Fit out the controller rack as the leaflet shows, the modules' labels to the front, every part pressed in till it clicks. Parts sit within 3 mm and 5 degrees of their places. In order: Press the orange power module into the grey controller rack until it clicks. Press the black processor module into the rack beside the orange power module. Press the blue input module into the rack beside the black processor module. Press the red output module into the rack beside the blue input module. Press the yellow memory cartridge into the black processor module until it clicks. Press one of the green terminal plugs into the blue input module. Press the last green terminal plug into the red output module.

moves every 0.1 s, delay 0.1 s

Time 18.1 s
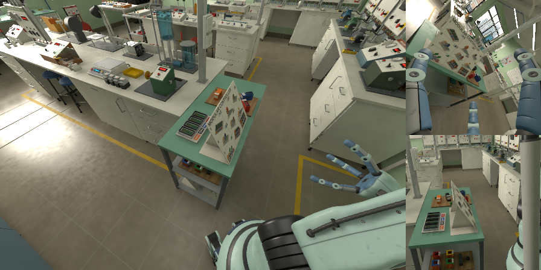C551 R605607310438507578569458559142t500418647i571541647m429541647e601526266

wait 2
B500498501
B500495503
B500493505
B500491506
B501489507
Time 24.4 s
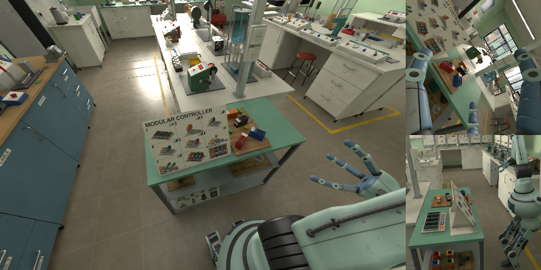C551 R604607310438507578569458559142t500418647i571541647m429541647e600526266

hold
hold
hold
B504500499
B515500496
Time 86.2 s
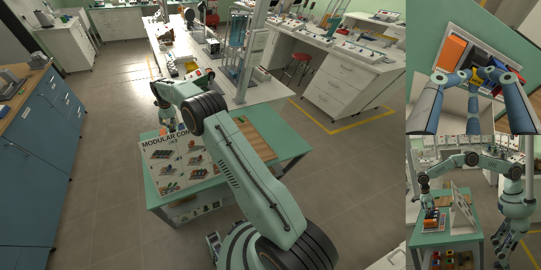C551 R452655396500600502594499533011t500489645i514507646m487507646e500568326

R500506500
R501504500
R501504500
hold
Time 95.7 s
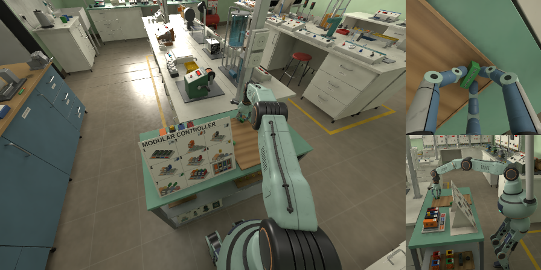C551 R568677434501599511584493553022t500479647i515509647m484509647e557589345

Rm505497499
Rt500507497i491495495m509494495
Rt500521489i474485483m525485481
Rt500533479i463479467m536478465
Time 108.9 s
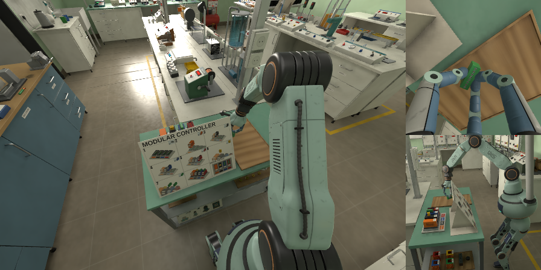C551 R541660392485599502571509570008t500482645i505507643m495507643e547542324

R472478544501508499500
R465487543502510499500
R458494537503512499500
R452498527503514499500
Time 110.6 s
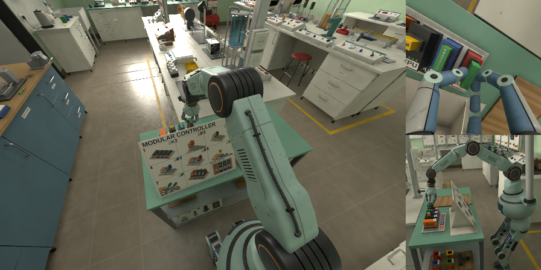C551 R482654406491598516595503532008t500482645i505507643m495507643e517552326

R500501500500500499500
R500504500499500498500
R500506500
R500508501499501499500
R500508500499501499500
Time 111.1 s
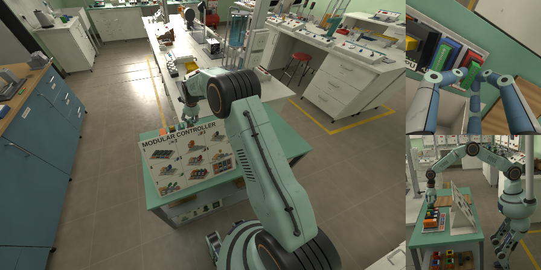C551 R482656406493599515595502532008t500482645i505507643m495507643e517553326

R500507500
R500504500
hold
hold
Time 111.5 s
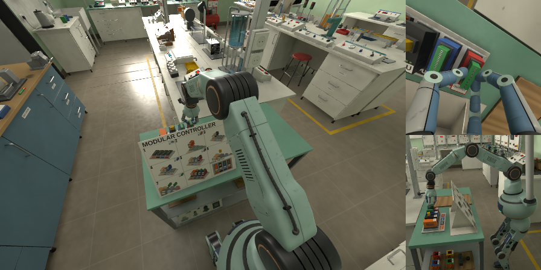C551 R482658407494599514595501531008t500482645i505507643m495507643e516555327

R500506500
R500509500
R500511500
R500512500
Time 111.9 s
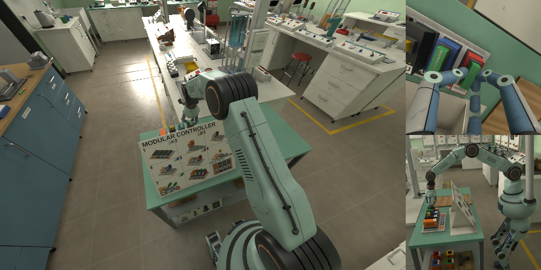C551 R482659407494599514595501531008t500482645i505507643m495507643e516555328

R500512500
R500515500
Rm531477466
hold
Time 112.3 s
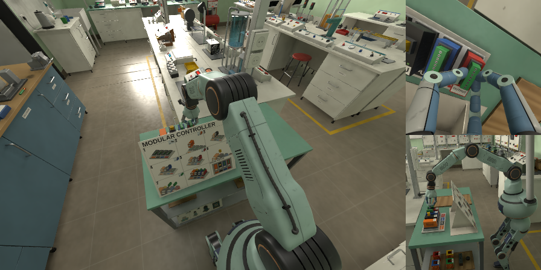C551 R482659407494599515595501531008t500482644i505507643m496508643e516556328

R500508500
R500502500
R500501501
hold
hold
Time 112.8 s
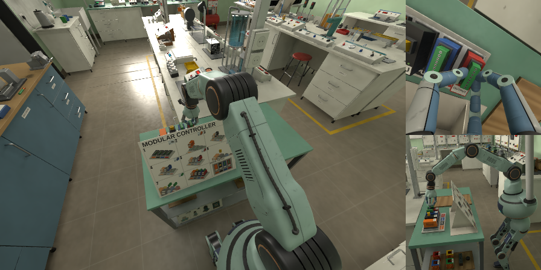C551 R482659406494599514595501531008t500482644i505508643m495508643e516555327

Rt500518491i481487485m518487485
R500501500t500501500i499500500m501500500
Rt500498500i502501500m498501500
Rt500496500i503502500m497502500
Rt500489500i513506501m487506501
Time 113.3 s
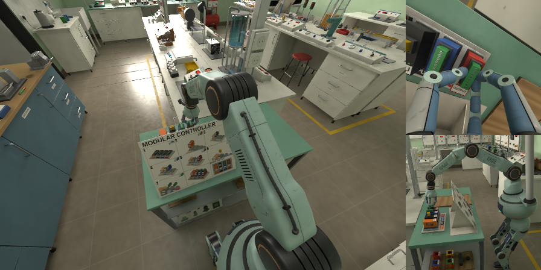C551 R482659407494599514595501531012t500480645i506509644m494509644e516555328

Rt500487501i515505502m485505502
Rt500491501i514504502m482506503
Rt500500501i509502502m486504503
Ri505501501m494501502
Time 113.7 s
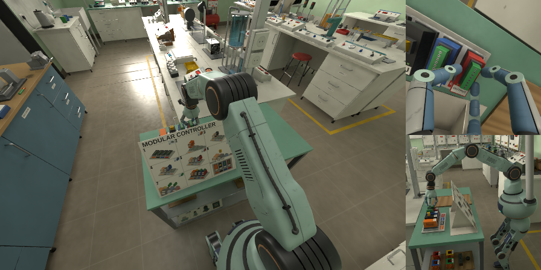C551 R482659406494599514595501531037t500468646i520513645m481514645e516556328

hold
R500498500
R500496500i501500500
R500492500
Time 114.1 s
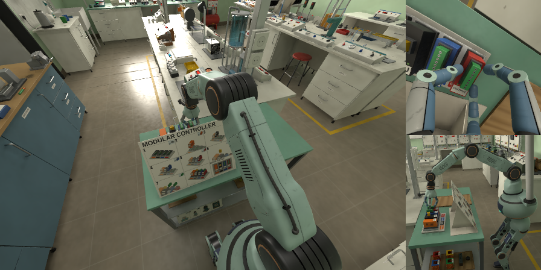C551 R482659406494599514595501531041t500471646i524514646m475515647e516555327

R500487500
R500480500500500503500
R500473499500499506500
R499468497501499512500
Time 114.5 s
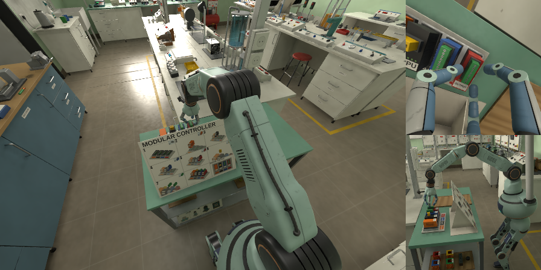C551 R482653406493599514595503531041t500471646i525514646m475515647e517552326

R498466495502499518500
R497468495502498523500
R497473495503498525500
R496479495503498526500
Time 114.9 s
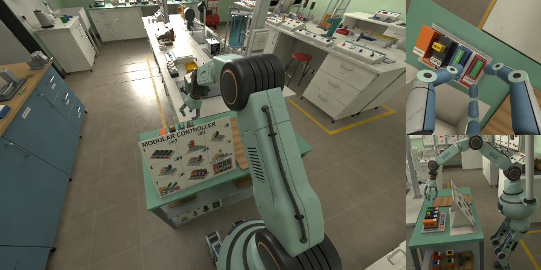C551 R480639405468593516591525533041t500471646i525514646m475515647e525541320

R496482496503498526500
R496485496503498525500
R497487496503499524500
R497490498502499520500
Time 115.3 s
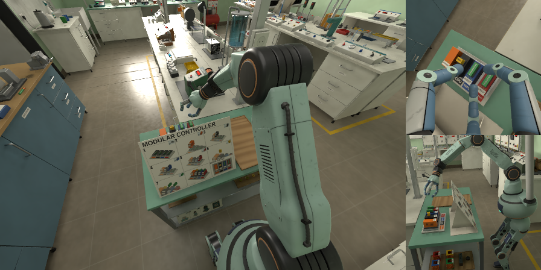C551 R478630403436574520575555538041t500471646i525514646m475515647e532537318

R498494499502499514500
R499497499501499508500
hold
R499500500500500501500
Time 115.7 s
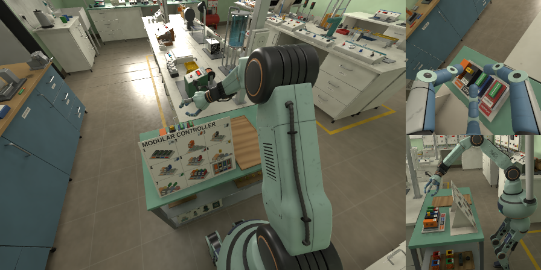C551 R477626402421558521561568540041t500471646i525514646m475515647e536538319

hold
hold
hold
hold
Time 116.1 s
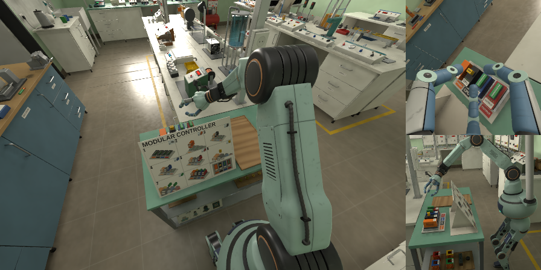C551 R476626402421557521561569540041t500471646i525514646m475515647e536538320

hold
hold
hold
hold
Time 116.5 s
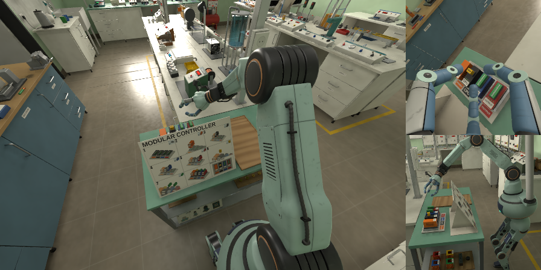C551 R476626402421557521561569540041t500471646i525514646m475515647e536538320

done
